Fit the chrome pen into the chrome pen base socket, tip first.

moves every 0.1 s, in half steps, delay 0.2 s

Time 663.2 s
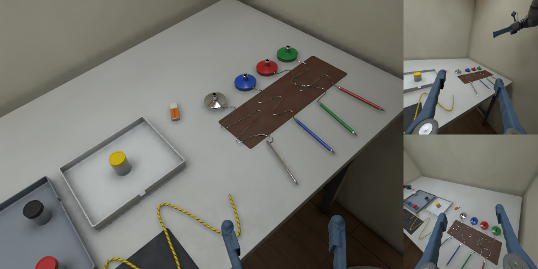C552 R556557412417550526530500596124e576480334 L517597294500507600600499500124e564609161

hold
L502502504497500511500
L503502510492502527500
L505504518488504552500
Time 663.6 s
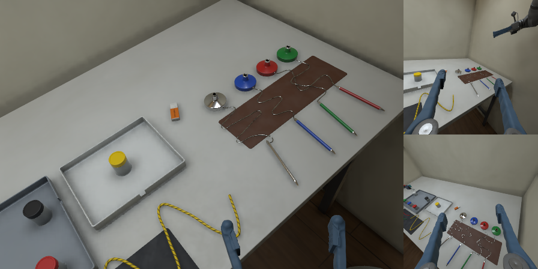C552 R556557412417550526530500596124e576480334 L517597294500507600600500500124e564609161

L507506526481506574494
L509510534475510596500e466500525
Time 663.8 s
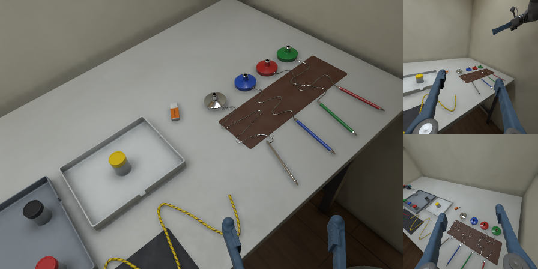C552 R556557412417550526530500596124e576480334 L518597295500509600600508500124e563609161

L510512540468516613494e457500535
L510516543465524624500e449500544
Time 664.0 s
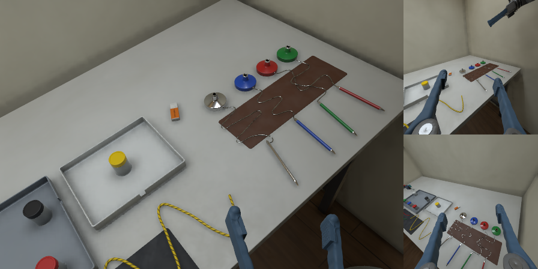C552 R556557412417550526530500595124e576480334 L518598297499515599595531497118e561608162

L510516543464530625492e443498550
L510518543464538625500e440492553
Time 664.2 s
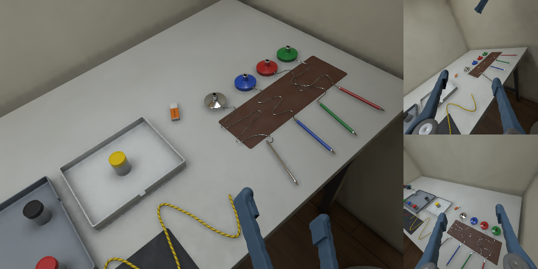C552 R556557412417550526530500595124e576480334 L519599300497524597579560488112e558609165

L512518543462542621492e436488558
L512520543461548620500e432480560
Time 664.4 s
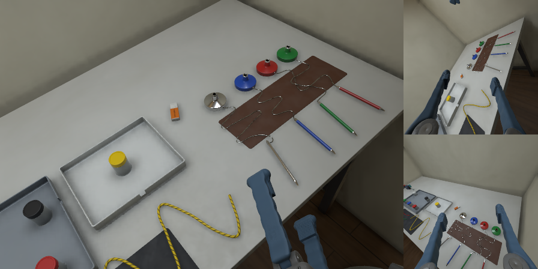C552 R556557412417550526530500595124e576480334 L520600304495533594550583474104e553608169

L512520543460554618490e431476565
L511522542460560615500
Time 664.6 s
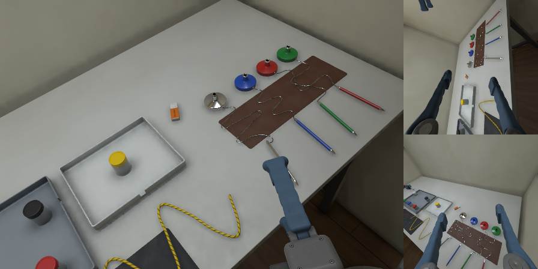C552 R556557412417550526530500595124e576480334 L521602308493541591514591460097e548608173

L510522543459566612491
L512524543459570609500
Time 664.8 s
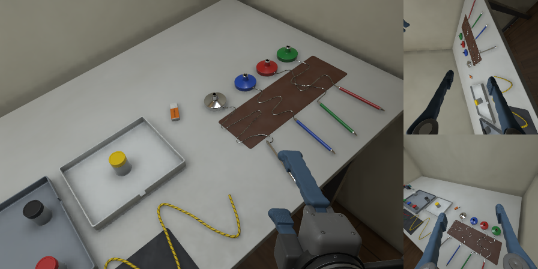C552 R556557412417550526530500595124e576480334 L522603312492550586476583450087e542606179

L512524543457574605492
L512528543457580601500
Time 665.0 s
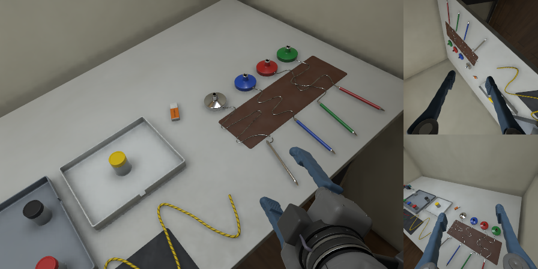C552 R556557412417550526530500595124e576480334 L523605315490557582441563449078e537604184

L511526542458584598493
L512528543458588594500e452454583
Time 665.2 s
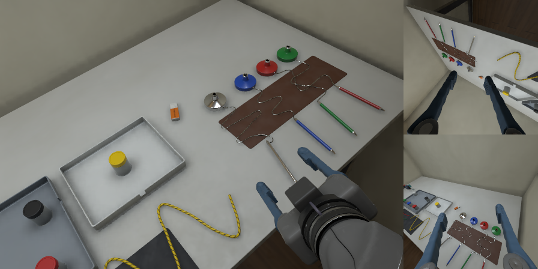C552 R556557412417550526530500595124e576480334 L524608319489564576415534459071e531600191

L512528543459592591495
L512530543457596588500
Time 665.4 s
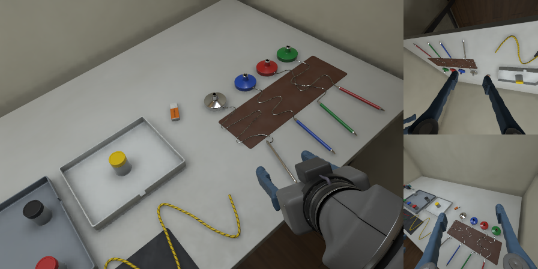C552 R556557412417550526530500595124e576480334 L525609322488568572404511474064e526596197

L512532543458598585497
L512532543457602580500
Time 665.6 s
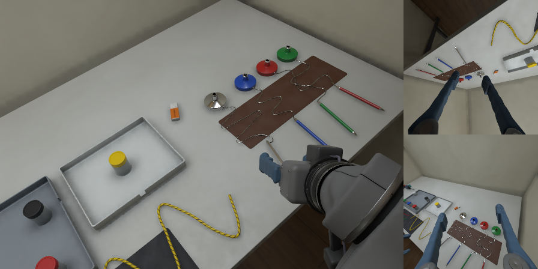C552 R556557412417550526530500595124e576480334 L526612327487575565403476508059e522592204

L512534543459604575500
L512534543460608572500e487462585
